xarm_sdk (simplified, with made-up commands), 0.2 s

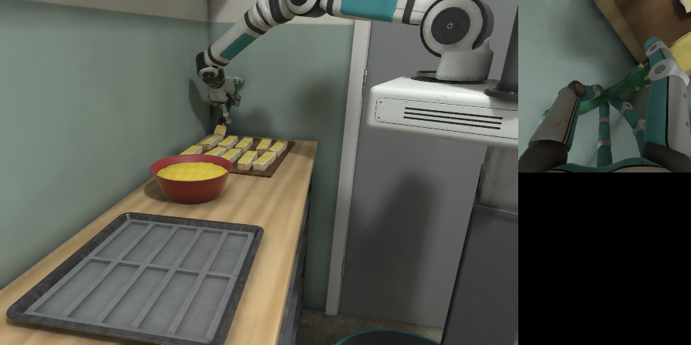R 825 -265 965, 24 -77 -59, 97 25 6, 18, tips 0 -17 147, 89 -29 145, 10 13 146, -11 14 147, -96 -31 142. Base. Camera -24 902 1205, 49 -80 -34, -85 -52 2
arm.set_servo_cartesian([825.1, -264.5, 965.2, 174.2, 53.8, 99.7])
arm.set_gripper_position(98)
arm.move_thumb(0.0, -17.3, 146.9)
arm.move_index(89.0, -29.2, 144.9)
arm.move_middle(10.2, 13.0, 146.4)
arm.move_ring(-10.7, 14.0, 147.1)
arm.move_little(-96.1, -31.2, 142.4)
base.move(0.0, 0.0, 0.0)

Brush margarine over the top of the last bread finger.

arm.set_servo_cartesian([822.2, -249.8, 984.1, 173.9, 54.0, 99.6])
arm.set_gripper_position(18)
arm.move_thumb(-1.0, 12.8, 125.9)
arm.move_index(89.8, -29.6, 145.0)
arm.move_middle(11.0, -6.9, 137.2)
arm.move_ring(-7.7, -10.0, 133.2)
arm.move_little(-95.8, -31.2, 142.5)
base.move(-0.1, 0.1, 0.0)
